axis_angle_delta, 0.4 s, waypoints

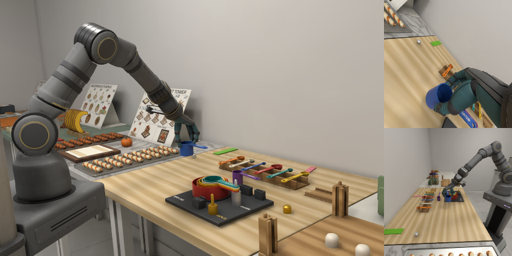R 552 -173 138, 0 -1 -100, 90 -45 0, 42, tips 13 11 105, 18 65 105, 3 65 105. Base. Camera -657 -732 444, 90 40 -19, 39 -92 -6

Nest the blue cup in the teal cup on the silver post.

position: -12.2 -12.2 -0.8; rotation: -0.30 0.70 -0.65 1.1; gripper: 2.7; thumb: 0.1 1.3 -0.2; index: -0.1 -0.8 -0.1; middle: 0.0 -0.5 -0.1
